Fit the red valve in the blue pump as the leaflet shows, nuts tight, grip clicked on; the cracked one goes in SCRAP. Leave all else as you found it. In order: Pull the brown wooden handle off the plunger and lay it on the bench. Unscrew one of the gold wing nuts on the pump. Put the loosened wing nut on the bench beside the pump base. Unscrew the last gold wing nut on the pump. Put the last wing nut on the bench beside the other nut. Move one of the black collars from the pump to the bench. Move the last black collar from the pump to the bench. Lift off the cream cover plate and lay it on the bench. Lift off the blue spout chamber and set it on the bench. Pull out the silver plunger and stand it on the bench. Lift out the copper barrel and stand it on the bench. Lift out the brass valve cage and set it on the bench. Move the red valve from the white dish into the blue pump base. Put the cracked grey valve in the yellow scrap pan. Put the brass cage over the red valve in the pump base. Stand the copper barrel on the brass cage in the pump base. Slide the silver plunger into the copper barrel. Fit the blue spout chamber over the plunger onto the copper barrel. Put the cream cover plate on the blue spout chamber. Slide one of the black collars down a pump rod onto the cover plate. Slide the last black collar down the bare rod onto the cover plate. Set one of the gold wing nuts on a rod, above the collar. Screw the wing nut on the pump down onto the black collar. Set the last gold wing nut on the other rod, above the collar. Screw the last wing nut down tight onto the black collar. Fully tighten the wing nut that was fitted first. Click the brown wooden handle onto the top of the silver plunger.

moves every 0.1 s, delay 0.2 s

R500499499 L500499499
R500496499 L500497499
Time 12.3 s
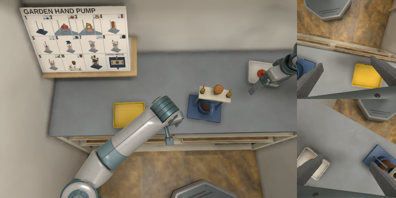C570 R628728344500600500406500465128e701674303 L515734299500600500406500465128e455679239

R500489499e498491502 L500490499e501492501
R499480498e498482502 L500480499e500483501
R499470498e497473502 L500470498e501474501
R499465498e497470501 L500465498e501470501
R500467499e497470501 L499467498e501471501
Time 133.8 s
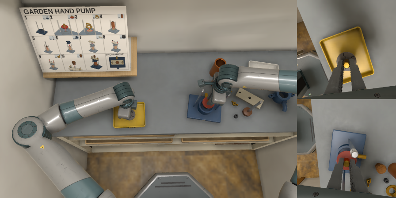C570 R575755338500600500516500599017e652666309 L479770327500600500516500599016e406691285

hold
R501501499 L501507499
R501505499 L501515499
R501513499 L500520499
R501520499 L500520499
R501524499 L500516499
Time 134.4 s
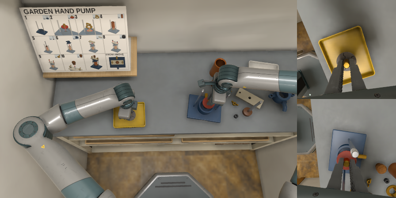C570 R575756338500600500516500599017e652666309 L480773327500600500516500599016e406692285

R500524499 L501512499
R500519499
R500515499
R501512499
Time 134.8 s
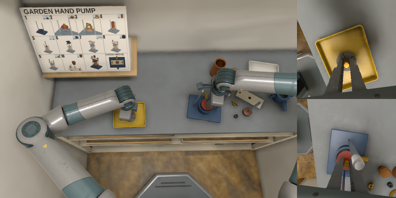C570 R575764338500600500516500599017e652670310 L480778327500600500516500599016e407696285

R501510499 L500499499
R501510499
R500509499
R500507499
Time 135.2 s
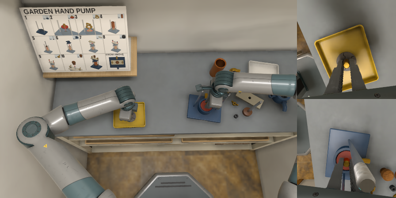C570 R575768338500600500516500599017e652673311 L480779327500600500516500599016e407696285

hold
hold
hold
R500501499500500500515 L500499499500500500515
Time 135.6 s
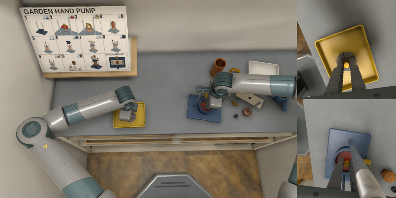C570 R575770338500600500516500599017e651675311 L479779327500600500516500599016e407696285

R500500499 L500498499
R500497499 L500496499
R500492499 L501493499
R501482499e500498499 L501486499e502491502
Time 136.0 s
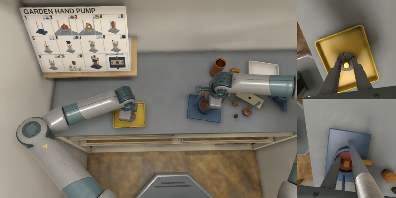C570 R575770338500600500516500599032e651675311 L479779327500600500516500599031e407696285

R501471499e499484497 L501477499
R502460500 L501465499
R505456503 L501456499
R515463515 L500451499
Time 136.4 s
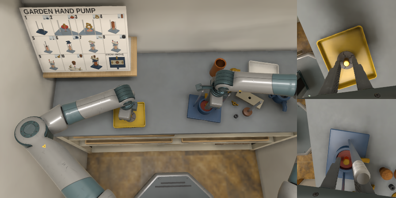C570 R575765338500600500516500599032e652673310 L479774327500600500516500599031e407694285

R527475529 L500451499
R539488542 L501457499
R545497549 L501466499
R548504552e510511497 L501478499
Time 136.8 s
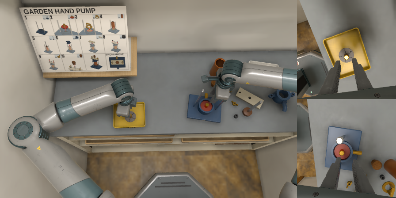C570 R580754344500600500516500599032e654667308 L479760327501600501516499599031e406687284

R548510552
R548516551
R547521550501500499497
R546525550
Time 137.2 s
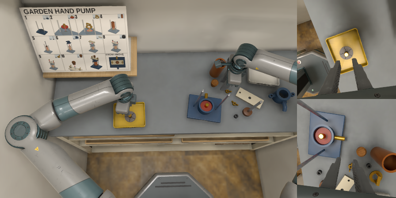C570 R594755360499600499516501599032e658670306 L479753327500600500516500599031e406683284

R545528549
R544528548
R542527546
R536522539502499500500
